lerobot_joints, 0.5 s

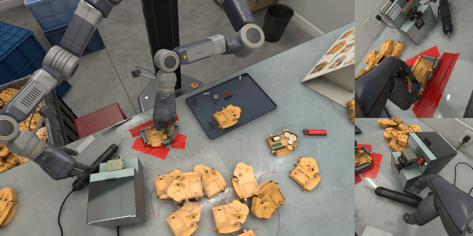R joints 49 68 -36 38 68 -93 -47, 562 -436 82, -23 20 -95, 85 51 -10, 60, tips 15 10 124, 23 84 125, 6 85 125, -10 40 66, -21 39 60. L joints -4 64 -80 80 30 -74 60, 480 -148 39, 1 0 -100, -91 41 -1, 2, tips 18 -34 106, 18 -57 108, 7 -44 65, -10 -41 57, -21 -41 52. Torso joints 489. Base. Camera 883 -178 738, -50 11 -86, 28 96 -4
{"right_j1.pos": 48.5, "right_j2.pos": 68.0, "right_j3.pos": -35.9, "right_j4.pos": 38.1, "right_j5.pos": 67.8, "right_j6.pos": -93.3, "right_j7.pos": -47.5, "right_grip.pos": 63, "right_thumb_x.pos": 15.1, "right_thumb_y.pos": 9.5, "right_thumb_z.pos": 124.5, "right_index_x.pos": 23.3, "right_index_y.pos": 84.5, "right_index_z.pos": 125.0, "right_middle_x.pos": 6.0, "right_middle_y.pos": 84.6, "right_middle_z.pos": 125.3, "right_ring_x.pos": -10.0, "right_ring_y.pos": 40.2, "right_ring_z.pos": 66.3, "right_little_x.pos": -21.4, "right_little_y.pos": 39.3, "right_little_z.pos": 59.7, "left_j1.pos": -3.8, "left_j2.pos": 63.9, "left_j3.pos": -80.2, "left_j4.pos": 80.4, "left_j5.pos": 30.4, "left_j6.pos": -74.3, "left_j7.pos": 60.1, "left_grip.pos": 2, "left_thumb_x.pos": 17.6, "left_thumb_y.pos": -34.0, "left_thumb_z.pos": 106.2, "left_index_x.pos": 18.3, "left_index_y.pos": -57.4, "left_index_z.pos": 108.2, "left_middle_x.pos": 6.6, "left_middle_y.pos": -44.3, "left_middle_z.pos": 64.9, "left_ring_x.pos": -10.3, "left_ring_y.pos": -41.5, "left_ring_z.pos": 57.4, "left_little_x.pos": -21.4, "left_little_y.pos": -41.4, "left_little_z.pos": 52.2, "t1.pos": 489.2, "forward.pos": 0.0, "left.pos": 0.0, "turn_left.pos": 0.0}

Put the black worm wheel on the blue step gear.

{"right_j1.pos": 48.5, "right_j2.pos": 68.0, "right_j3.pos": -35.8, "right_j4.pos": 38.1, "right_j5.pos": 67.8, "right_j6.pos": -93.3, "right_j7.pos": -47.4, "right_grip.pos": 63, "right_thumb_x.pos": 15.3, "right_thumb_y.pos": 9.7, "right_thumb_z.pos": 124.5, "right_index_x.pos": 23.7, "right_index_y.pos": 85.3, "right_index_z.pos": 124.6, "right_middle_x.pos": 6.0, "right_middle_y.pos": 84.8, "right_middle_z.pos": 125.3, "right_ring_x.pos": -10.0, "right_ring_y.pos": 40.3, "right_ring_z.pos": 66.3, "right_little_x.pos": -21.0, "right_little_y.pos": 39.6, "right_little_z.pos": 59.5, "left_j1.pos": -4.9, "left_j2.pos": 63.5, "left_j3.pos": -80.4, "left_j4.pos": 78.8, "left_j5.pos": 30.0, "left_j6.pos": -73.1, "left_j7.pos": 60.0, "left_grip.pos": 0, "left_thumb_x.pos": 18.3, "left_thumb_y.pos": -37.2, "left_thumb_z.pos": 104.1, "left_index_x.pos": 18.8, "left_index_y.pos": -53.8, "left_index_z.pos": 106.4, "left_middle_x.pos": 6.6, "left_middle_y.pos": -44.4, "left_middle_z.pos": 64.9, "left_ring_x.pos": -10.6, "left_ring_y.pos": -41.8, "left_ring_z.pos": 57.1, "left_little_x.pos": -20.8, "left_little_y.pos": -41.4, "left_little_z.pos": 52.2, "t1.pos": 488.9, "forward.pos": 0.0, "left.pos": 0.0, "turn_left.pos": 0.0}
